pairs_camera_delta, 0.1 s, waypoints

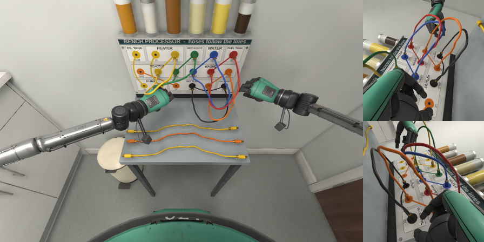R 267 -124 663, -29 -18 94, -83 -43 -34, 10, tips 15 29 124, 15 64 125, 6 43 74, -10 40 66, -22 39 60. L -61 -85 637, 18 -18 97, -82 52 25, 10, tips 15 -29 124, 15 -65 126, 7 -43 74, -10 -40 66, -21 -39 60. Base. Head 0 50. Camera 578, 0 -59 -80

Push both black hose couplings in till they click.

R: position x=+10 y=+4 z=-9 rotation rx=+0.2 ry=-0.5 rz=-0.3 grip=-1 thumb thumb_x=+0 thumb_y=+0 thumb_z=+0 index index_x=+0 index_y=+0 index_z=+0 middle middle_x=+0 middle_y=+0 middle_z=+0 ring ring_x=+0 ring_y=+0 ring_z=-1 little little_x=+0 little_y=+0 little_z=+0 | L: position x=-23 y=+13 z=-14 rotation rx=-0.4 ry=-2.3 rz=-1.5 grip=+1 thumb thumb_x=+0 thumb_y=+1 thumb_z=+0 index index_x=-1 index_y=-1 index_z=+0 middle middle_x=+0 middle_y=+0 middle_z=+0 ring ring_x=+0 ring_y=+0 ring_z=+0 little little_x=+0 little_y=+0 little_z=+0 | base forward=+1 left=+0 turn_left=+0.1
